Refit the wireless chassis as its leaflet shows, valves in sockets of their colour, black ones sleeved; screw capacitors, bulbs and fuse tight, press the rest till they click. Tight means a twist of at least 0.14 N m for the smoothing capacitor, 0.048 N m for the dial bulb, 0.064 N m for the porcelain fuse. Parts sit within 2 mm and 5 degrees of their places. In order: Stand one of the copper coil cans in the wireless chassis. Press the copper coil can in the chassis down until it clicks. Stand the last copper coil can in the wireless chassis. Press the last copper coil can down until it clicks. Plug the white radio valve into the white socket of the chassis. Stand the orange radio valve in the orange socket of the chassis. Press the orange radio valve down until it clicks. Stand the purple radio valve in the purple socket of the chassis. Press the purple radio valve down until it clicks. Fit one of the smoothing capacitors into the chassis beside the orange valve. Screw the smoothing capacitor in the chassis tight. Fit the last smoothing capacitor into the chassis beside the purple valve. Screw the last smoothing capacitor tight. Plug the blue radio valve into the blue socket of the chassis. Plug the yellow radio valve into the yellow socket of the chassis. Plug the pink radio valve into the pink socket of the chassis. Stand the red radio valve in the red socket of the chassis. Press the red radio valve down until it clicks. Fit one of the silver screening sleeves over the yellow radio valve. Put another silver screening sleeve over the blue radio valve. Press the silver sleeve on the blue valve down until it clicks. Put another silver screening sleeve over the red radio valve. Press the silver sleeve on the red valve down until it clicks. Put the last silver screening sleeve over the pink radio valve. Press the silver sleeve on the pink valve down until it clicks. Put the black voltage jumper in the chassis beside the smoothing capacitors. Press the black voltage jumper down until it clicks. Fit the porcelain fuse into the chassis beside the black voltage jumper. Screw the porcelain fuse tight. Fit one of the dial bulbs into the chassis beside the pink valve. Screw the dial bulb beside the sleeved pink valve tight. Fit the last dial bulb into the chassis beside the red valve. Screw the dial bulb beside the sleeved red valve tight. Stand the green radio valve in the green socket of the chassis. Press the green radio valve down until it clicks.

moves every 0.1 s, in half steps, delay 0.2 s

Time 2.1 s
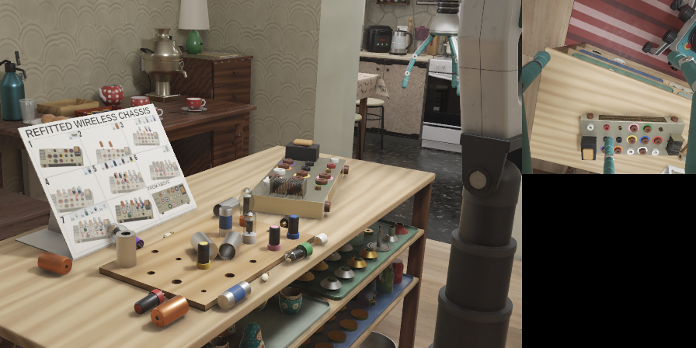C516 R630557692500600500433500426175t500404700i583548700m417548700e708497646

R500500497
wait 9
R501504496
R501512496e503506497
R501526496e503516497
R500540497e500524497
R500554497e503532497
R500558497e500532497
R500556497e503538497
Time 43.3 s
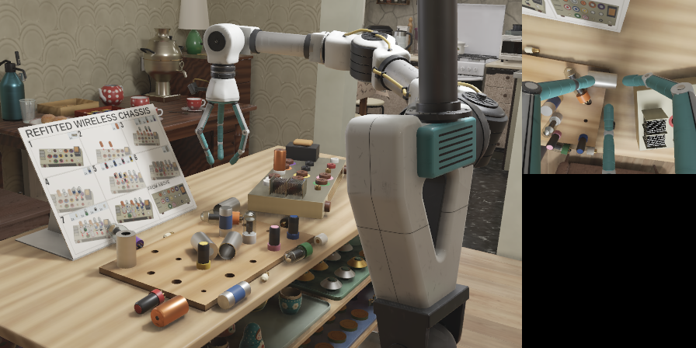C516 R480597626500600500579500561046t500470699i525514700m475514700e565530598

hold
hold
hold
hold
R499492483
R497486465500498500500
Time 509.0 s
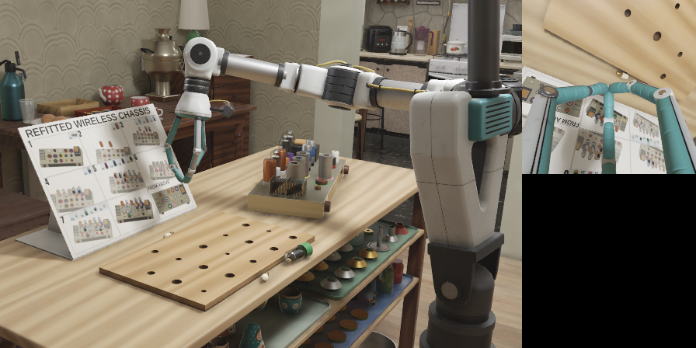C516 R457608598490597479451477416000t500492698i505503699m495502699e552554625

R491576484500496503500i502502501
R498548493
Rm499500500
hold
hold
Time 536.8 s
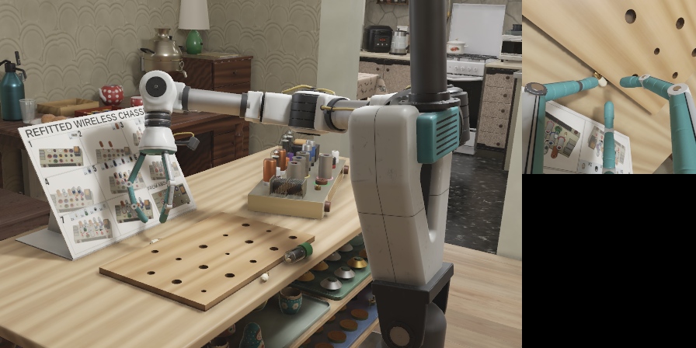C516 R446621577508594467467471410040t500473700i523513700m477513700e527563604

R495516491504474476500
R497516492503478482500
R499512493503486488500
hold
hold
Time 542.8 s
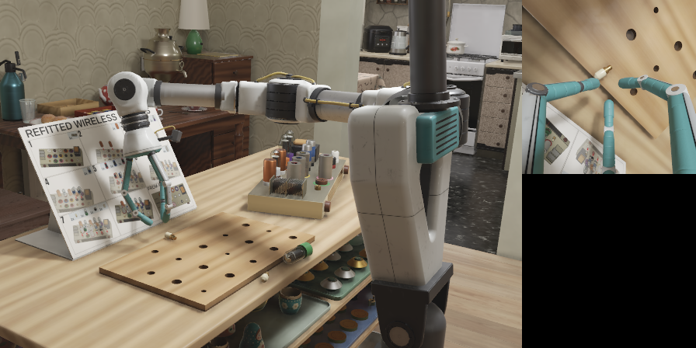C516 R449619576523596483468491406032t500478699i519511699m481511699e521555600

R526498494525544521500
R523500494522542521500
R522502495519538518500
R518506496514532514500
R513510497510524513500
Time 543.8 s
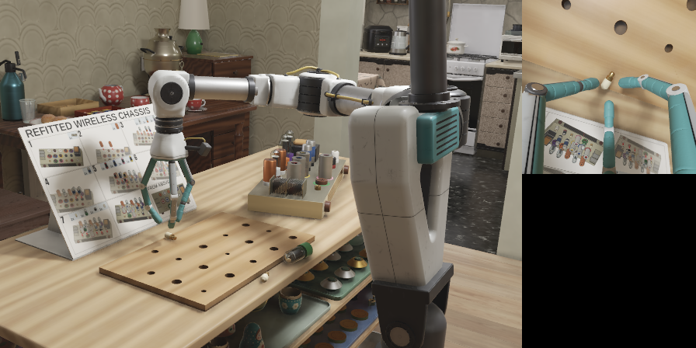C516 R453621576499600500434500425033t500477699i520511699m480511699e536553611

R500514497
R499528498
R499538498
R499538498
R500534497
R502530496
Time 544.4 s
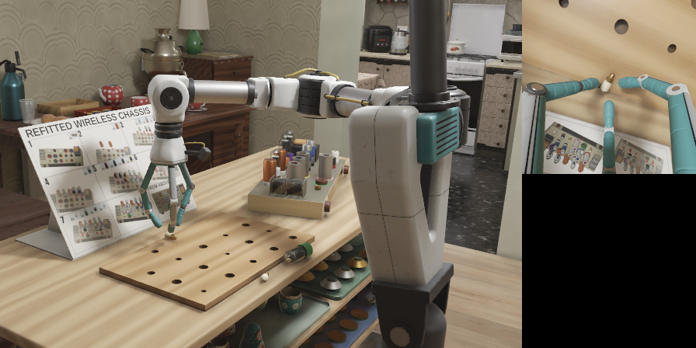C516 R453625576499600500434500425033t500477699i520511699m480511699e536556610

hold
hold
R500504497
hold
Rt500504500i496498500m504498500
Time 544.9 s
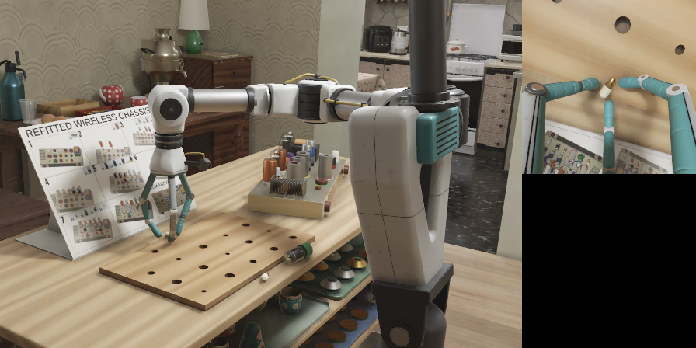C516 R453629576499600500434500425033t500477699i520511699m480511699e536557610

hold
Rt500504500i496498500m504498500
Rt500504500i496498500m504498500
Rt500504500i496498500m504498500
Rt500504500i496498500m504497500
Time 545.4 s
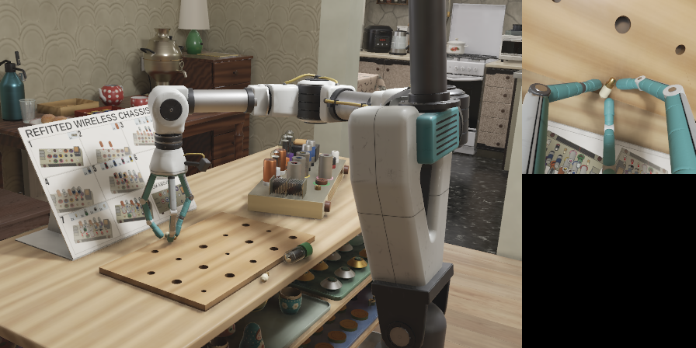C516 R453629576499600500434500425022t500482699i515509699m485509699e536557610

Rt500504500i496498500m504497500
Rt500501500i499499500m501499500
Rt500504498i494496497m505496497
Rt500508497i490493496m510494496
Rm509495496
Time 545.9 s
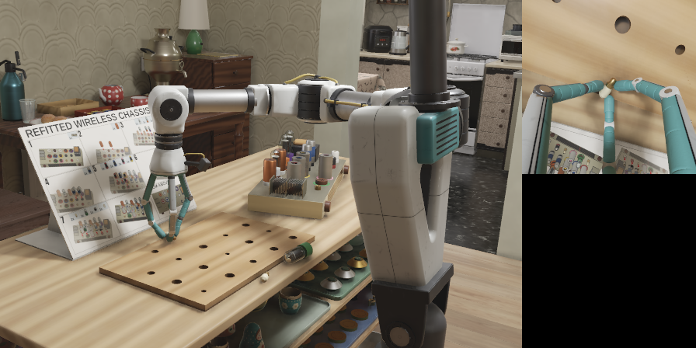C516 R453629576499600500434500425016t500485700i512508700m489507699e536557610

Rt500509497i493493497m505496498
R502496499i494493497m503496499
R502486499i494492497m502495499
R500472497t500508498
R500456497
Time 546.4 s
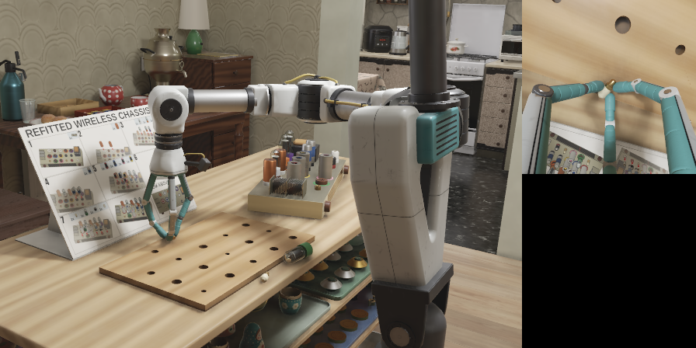C516 R453629576499600500434500425011t500485699i510507699m492506698e536557610

R500450497
R500448497t500509497i495491497m502495499
R500460497
R500474497
hold
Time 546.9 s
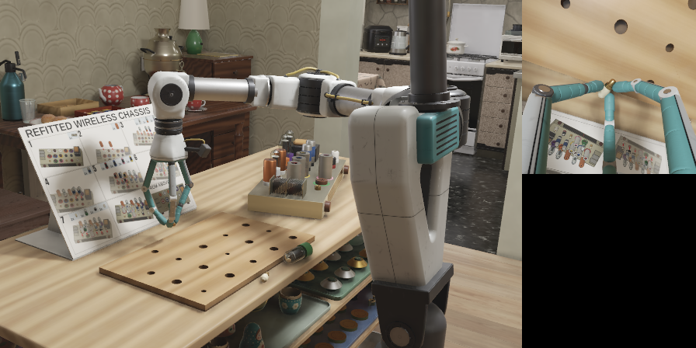C516 R453620576499600500434500425011t500485699i510506699m492506698e536553610

hold
Ri495491497m500495499
hold
R502500499
R504492512500498500500
R510482528500494500500
R519482553500480500500
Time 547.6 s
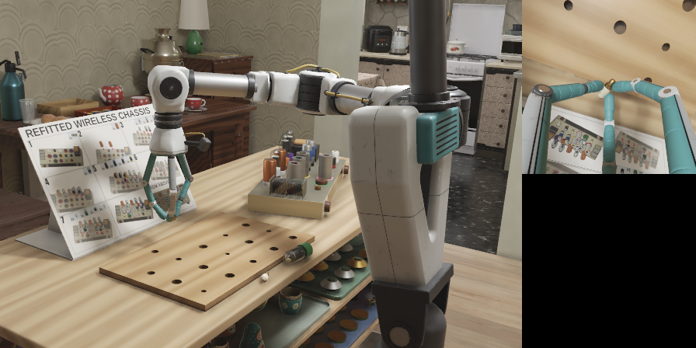C516 R453618577499600500434500425012t500485699i510506699m492505698e536552611

R527488573500464500500
R529496582498446501500
R529500582497434500500m499495499
R529504579496426501500
R528506577497424502500
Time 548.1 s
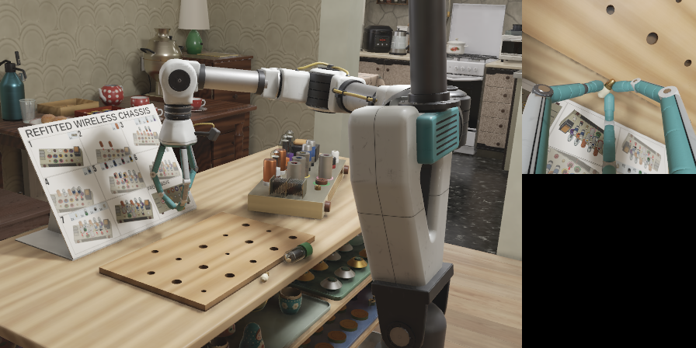C516 R458616590499600499455499411012t500485699i510506699m492505698e544552615

R527506576497422502500
R527506576498422504500
R526506574498422504500
R527508576498422504500
R528508574498422504500
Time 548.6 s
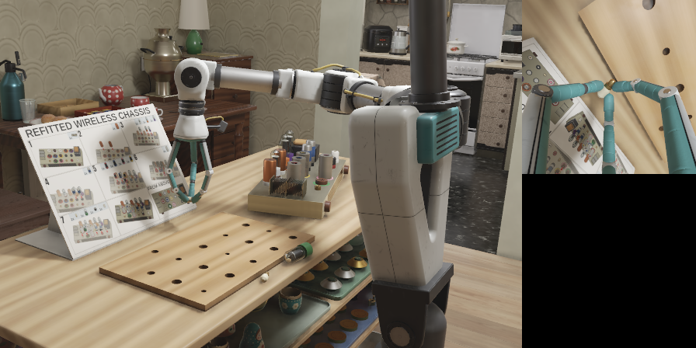C516 R463617606499600496508496400012t500485699i510506699m491505698e553553618

R527508576498422504500
R527510573499422506500
R526510574499422506500
R527512573498422507500
R526514574498422507500e518498504
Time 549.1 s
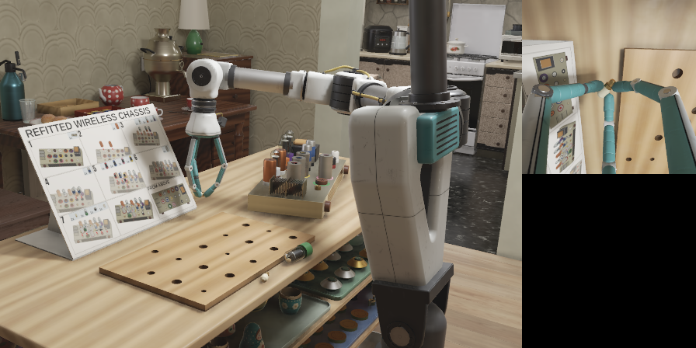C516 R469618622498600493558495419012t500485699i510506699m491505698e559554620

R528516574498422507500
R528518574499424508500
R528522577499428508500
R529526579501434507500
R528530577499448506500
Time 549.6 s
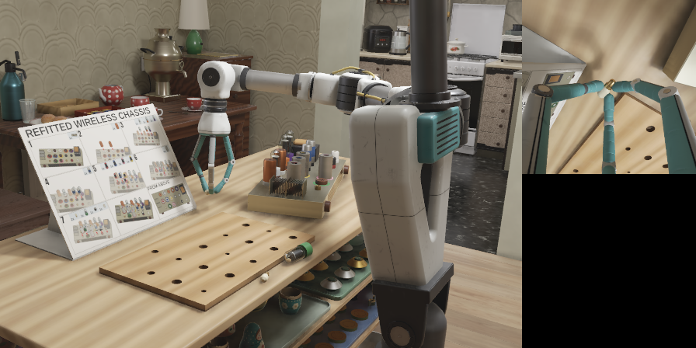C516 R474621637498599490592498460012t500485699i510506699m491505698e562554621

R525534567501464504500
R517540548
R510544525501490502500
R505540509
R503532500
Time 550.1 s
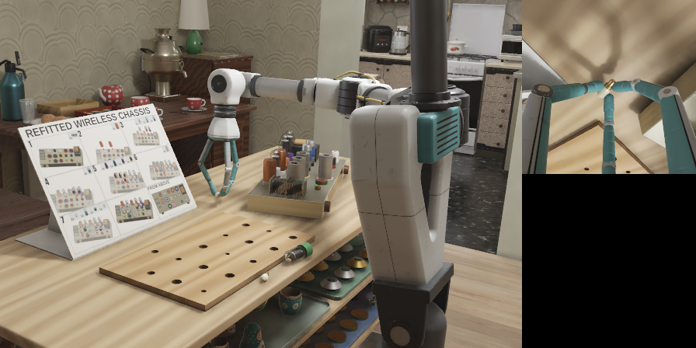C516 R478629650498599489599501484012t500485699i510506699m491505698e562557620

R500520497
hold
hold
hold
hold
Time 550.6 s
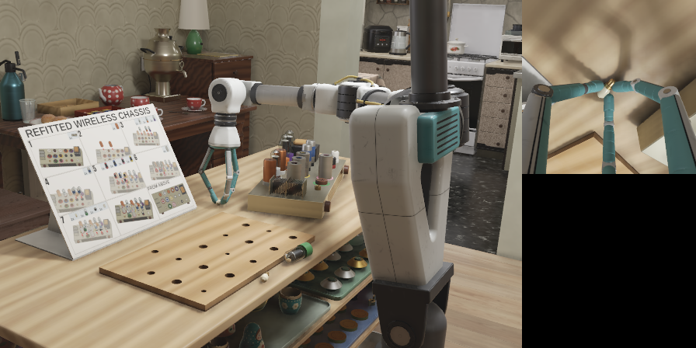C516 R478633650498599489599501485012t500485699i510506699m491505698e562559620

Rt500505499i498496499m500498500
Rt500501500i500500501m500500501
Rt500499500i501500500m499500500
Rt500498500i502500500m498501500
Rt500498499i502500499m497501499
Rt500498500i503501500m497501500
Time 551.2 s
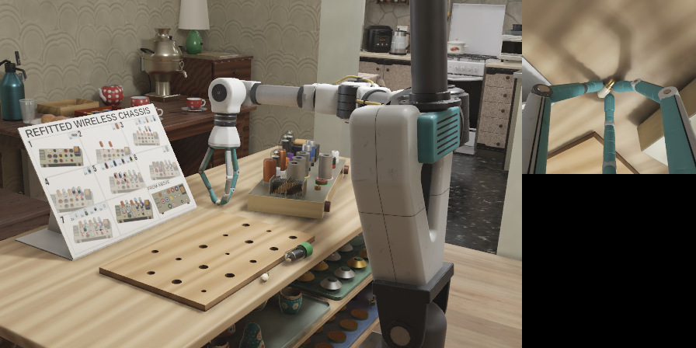C516 R478633650498599489599501485015t500482700i511507699m491506698e562559620

Rt500494500i507504500m492504501
Rt500496500i507504500m492504501
Rt500497500i506503500m493504501
Ri504502501
R503492498i502501501
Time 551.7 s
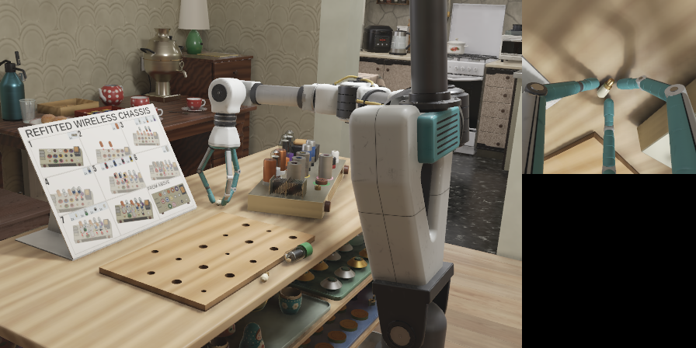C516 R478633650498599489599501485031t500477699i518511699m481511699e562559620

R502476496i502501501
R502466496503508498500i500500501
R499466493509520495500
R500474490516534495500
R497480487521544494500i500500499
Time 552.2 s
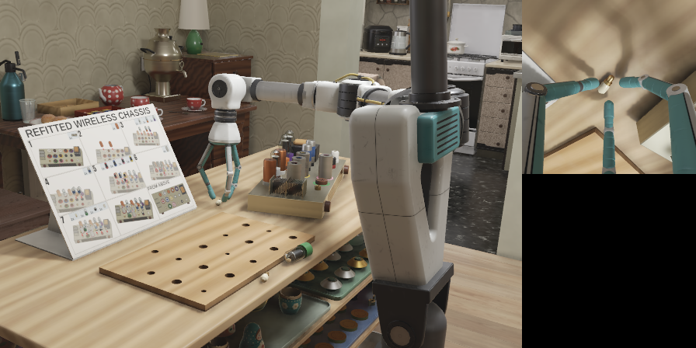C516 R478629650498600491598500481033t500477699i520512700m480511699e562557621

R498486484526554494500t500502500i496498499m502499500
R496488482529560495500t500506498i491495497m508496498
R497490480532564498500t500501500i498499500m501500500
R495492478533564499500i502501501
R495494478534564504500t500498501
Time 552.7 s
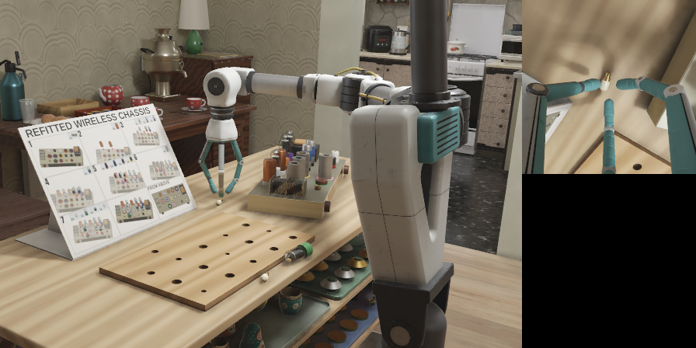C516 R478626649502600508585503447022t500481698i514508698m485509698e564554621

R494494477535564505500
R494496477535564508500t500502500i497498499m502498500
R496498475534562511500t500506498i491495497m508495498
R495498478534560514500t500501500i498499499m501499500e481488495
R497498480534558517500t500498501i503502501m498501501
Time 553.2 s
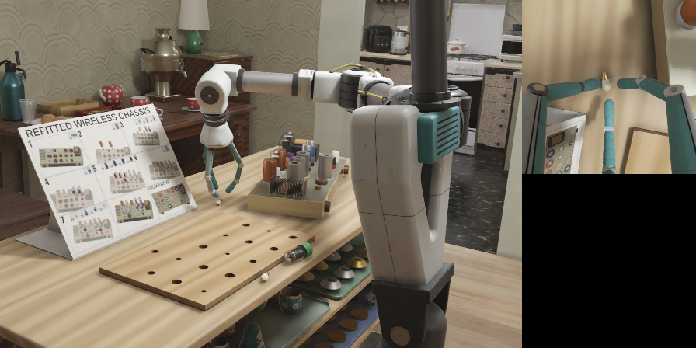C516 R477624646506595530554522419023t500481699i514508699m484509699e562552621

R497498480534554517500
R495500481532550518500
R495502481531548519500t500501500
R496502482531544519500t500501500
R496500482529540520500
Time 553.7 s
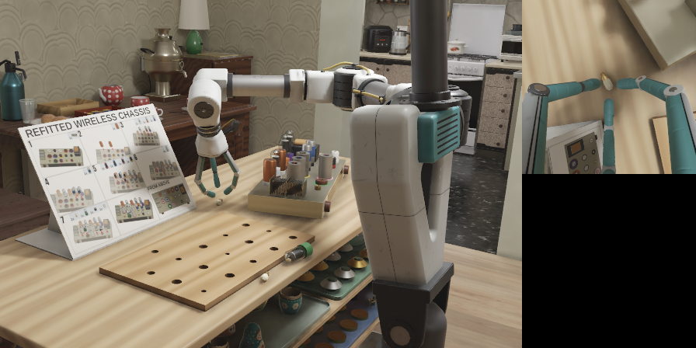C516 R476624644510587548517546413027t500480700i517510700m483510700e557551619

R496500482528536519500
R498502484524532517500
R496508485520526515500
R500508490514520512500
hold
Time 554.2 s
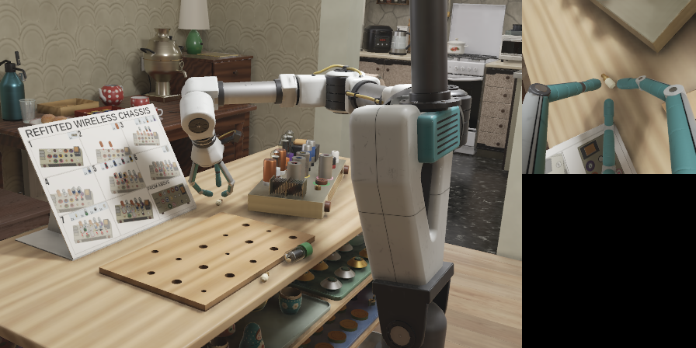C516 R476623642513579560489561422027t500480700i517510700m483510700e552552618

hold
R500502497
hold
hold
R500512510500502500500
R502526522500504500500
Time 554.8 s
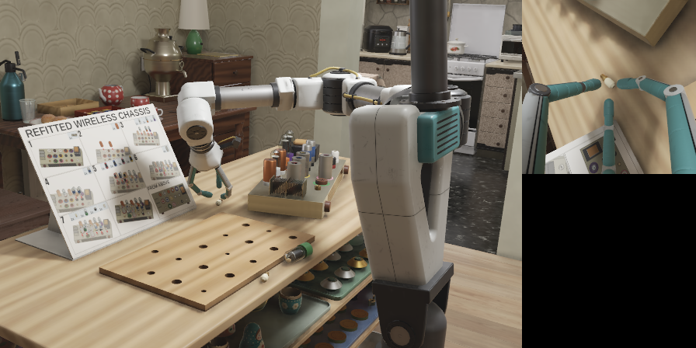C516 R476624641514577562484564425027t500480700i517510700m483510700e551553617

R502538532
R503540533500504500500
R505536529
R506528523
R504518515
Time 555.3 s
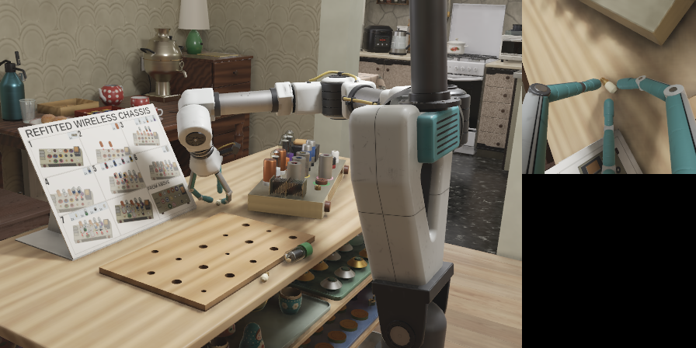C516 R476630647515577561482563425027t500480700i517510700m483510700e551556617

R502510506t500502500i498499500m502499500
R500510500t500505499i495498499m505498499
R502512499t500509497i489495497m511495497
Rt500499500i500502501m500502501
Ri504504502
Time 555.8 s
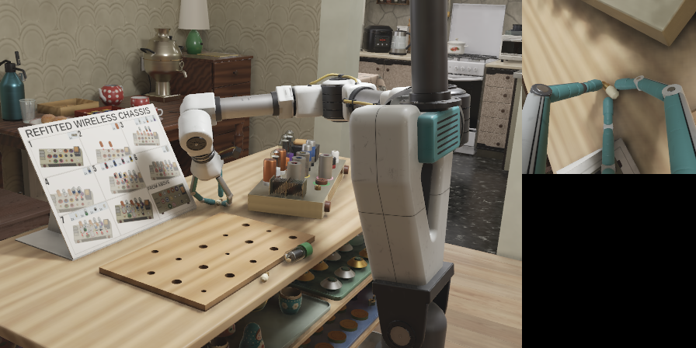C516 R476633649515577562482563425015t500486698i512506698m488505698e551557617

Ri505506503m495506503
R500506497t500504501i502504502m498504502
Ri502503501m498503501
Rt500505500i502503501
Ri500502501m500502501
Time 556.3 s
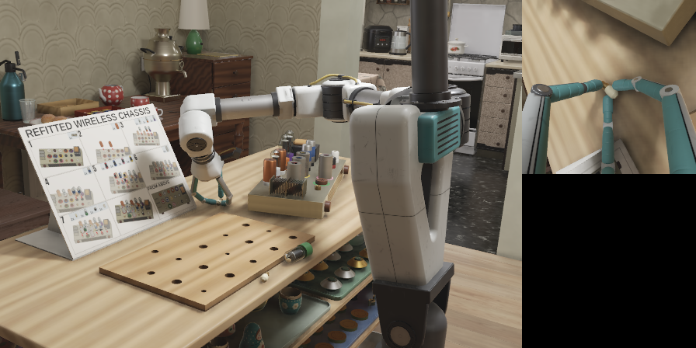C516 R476633649515577562482564425015t500486700i512505698m488505698e552557617

Rt500506498i494499499m506499499
Rt500511496i488496497m512496497
Rt500513495i484494495m515494495
Rt500511496
Rm514495495
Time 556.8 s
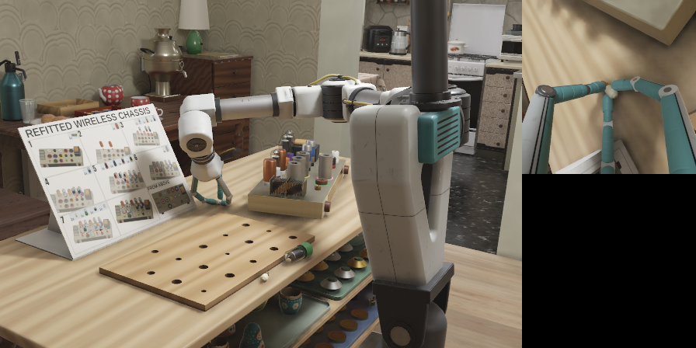C516 R476633649515577562482564425010t500489699i511504698m490504698e551557617

Rt500509497i485495494
R500502497
R502498496500500500500
R502492496
R501486494i484496494m515496494
R498476491
R497466487t500505499i484495494m516495494
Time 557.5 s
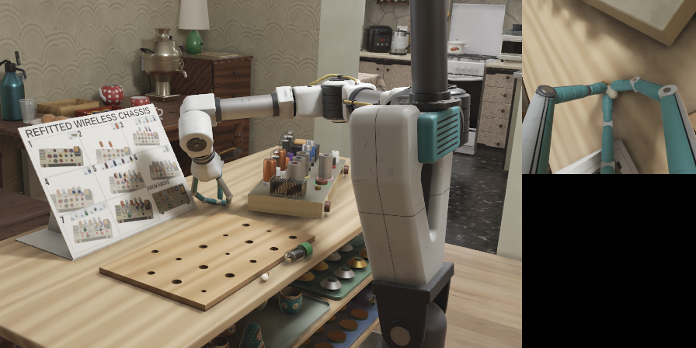C516 R477633649515577562482564425008t500491698i511504698m489504698e552557617

R496460482
R497458480
R497466480m517495493
Ri484495494m518496493
hold
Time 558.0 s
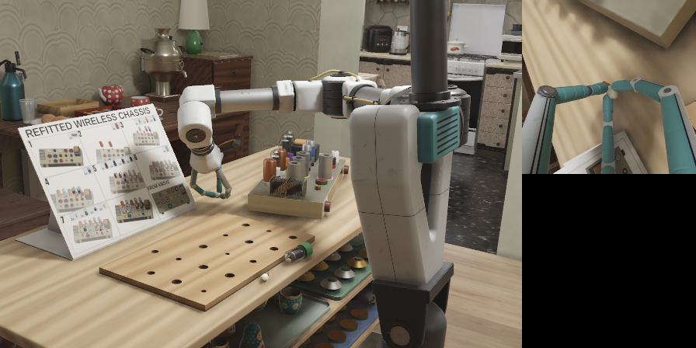C516 R476626647515577562482564425008t500492698i510505698m489504698e551554618

Ri484496494m517497494
Rm516497494
hold
R500496497t500504499i483496494m517496494
R500480497
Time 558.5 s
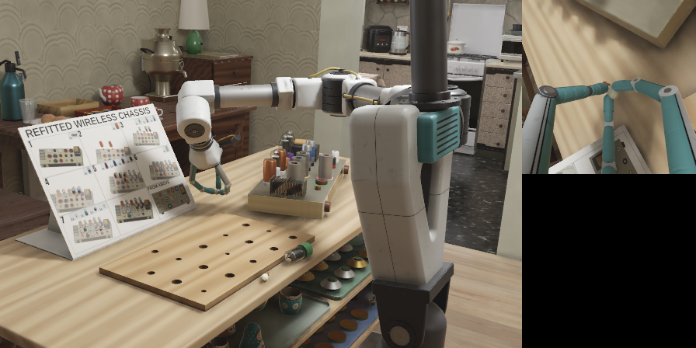C516 R476624646515577562482564425008t500492698i511505698m490505698e551554617

R500460497
R502430499i483496494e504462502
R503408498t500503499e507452502
R500396497m517497494e506448501
R500398497e504452499
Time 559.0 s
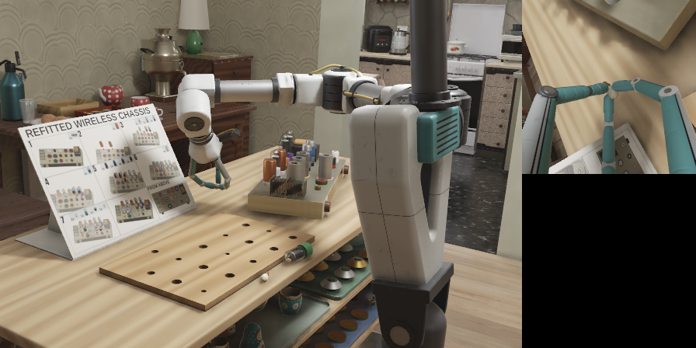C516 R476617646515577562482564425008t500492698i511506698m490505698e552549618

R500416497i483497494e500458497
R500436497t500502499e503460498
R500460497
hold
hold
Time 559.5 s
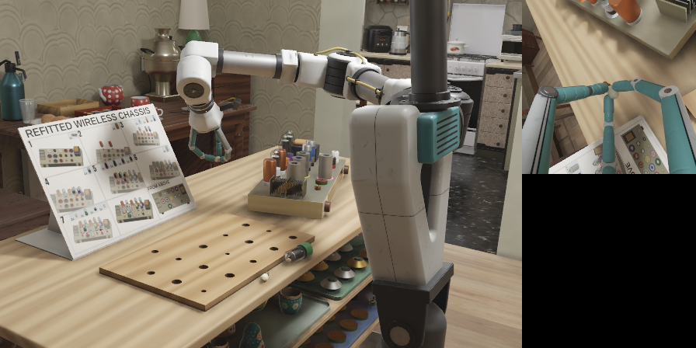C516 R476599646515577562482563425008t500492698i511506698m490506698e552541617

hold
Rm518497494
hold
Ri482497493 B497498500
B490491500
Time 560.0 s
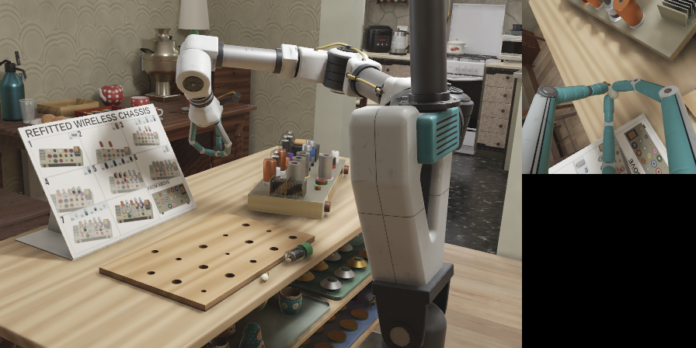C516 R476598646515577562482564425008t500492698i511506698m490506698e552540617

Rm518497493 B479482500
B468472501
B459465501
B454461500
B453460500
